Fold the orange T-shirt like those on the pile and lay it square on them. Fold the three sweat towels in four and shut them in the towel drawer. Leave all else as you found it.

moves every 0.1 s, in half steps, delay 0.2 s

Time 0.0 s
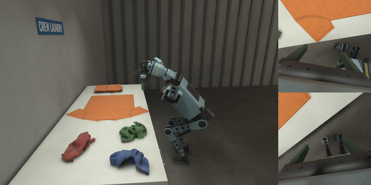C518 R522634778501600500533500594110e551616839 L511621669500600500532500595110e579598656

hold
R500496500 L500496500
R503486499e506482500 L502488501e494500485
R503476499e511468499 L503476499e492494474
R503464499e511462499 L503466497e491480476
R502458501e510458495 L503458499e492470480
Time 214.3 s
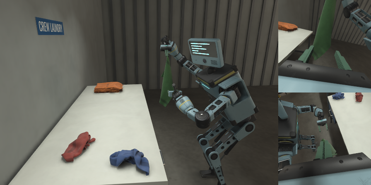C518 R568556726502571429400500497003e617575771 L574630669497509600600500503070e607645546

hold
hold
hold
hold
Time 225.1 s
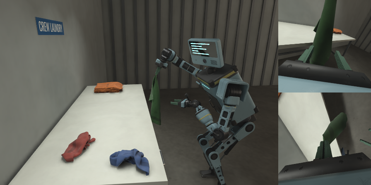C518 R537592686458591505590542490003e598572744 L574653661418509556556500583070e655691577

hold
hold
hold
hold
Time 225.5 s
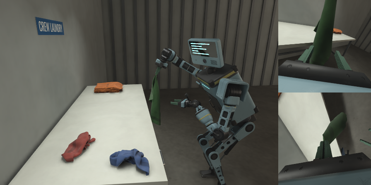C518 R537592686458591505590542490003e598572744 L574653661418509556556500583070e655691577

hold
hold
hold
hold
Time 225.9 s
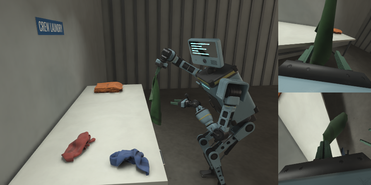C518 R537592686458591505590542490003e598572744 L574653661418509556556500583070e655691577

hold
hold
hold
hold
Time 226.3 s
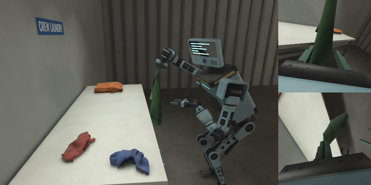C518 R537592686458591505590542490003e598572744 L574653661418509556556500583070e655691577

hold
hold
hold
hold
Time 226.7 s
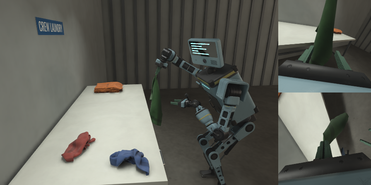C518 R537592686458591505590542490003e598572744 L574653661418509556556500583070e655691577

hold
hold
hold
hold
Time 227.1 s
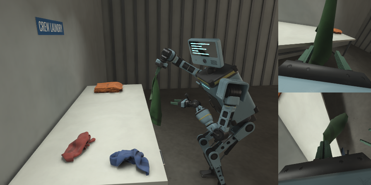C518 R537592686458591505590542490003e598572744 L574653661418509556556500583070e655691577

hold
hold
hold
hold
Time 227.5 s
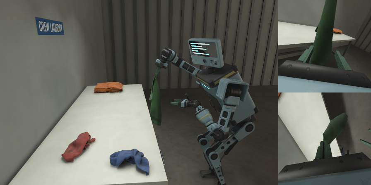C518 R537592686458591505590542490003e598572744 L574653661418509556556500583070e655691577

hold
hold
hold
hold
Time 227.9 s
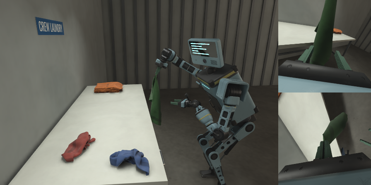C518 R537592686458591505590542490003e598572744 L574653661418509556556500583070e655691577

hold
hold
hold
hold
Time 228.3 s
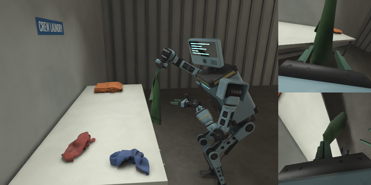C518 R537592686458591505590542490003e598572744 L574653661418509556556500583070e655691577

L492498491500504500497
L486498480500506500492
L476496471501508503500
L467494468501512503494
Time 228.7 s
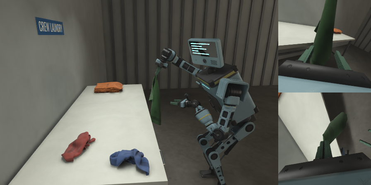C518 R537592686458591505590542490003e598572744 L572653659419509558558500581062e653690573

L460492467501512503500
L459492471501512503493
L456494479501514503500
L454496486502516501496
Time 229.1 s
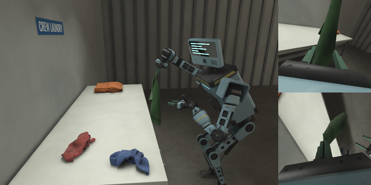C518 R537592686458591505590542490003e598572744 L564652652424507565565500576049e644684560

L449498495502514501500
L449498502501510503497
L450500510501508503500
L451500515500508500496
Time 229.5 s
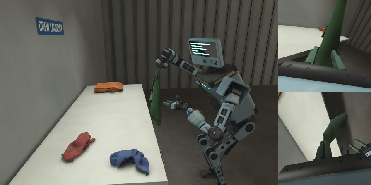C518 R537592686458591505590542490003e598572744 L553651650431505572572500569042e633676552

L451500519500508500500
L452500522500508500497
L457500528500508500500
L460498531500508500500
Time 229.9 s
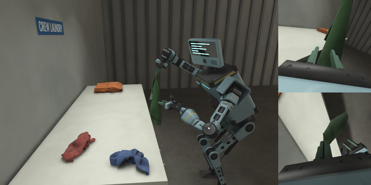C518 R537592686458591505590542490003e598572744 L542651655436504576576500564035e622668553

L468498525
L479500518500502500500
L490502509
hold
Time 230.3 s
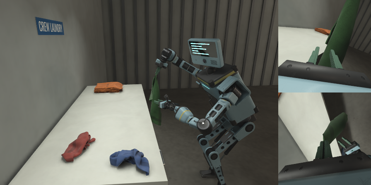C518 R537592686458591505590542490003e598572744 L535651660439504579579500561035e614663556

hold
hold
hold
hold
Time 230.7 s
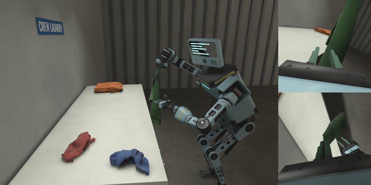C518 R537592686458591505590542490003e598572744 L535651660439504579579500561035e614663556

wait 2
L496500507
L490500511
L485498518
L484498522500502500500
L482496523
L480496523
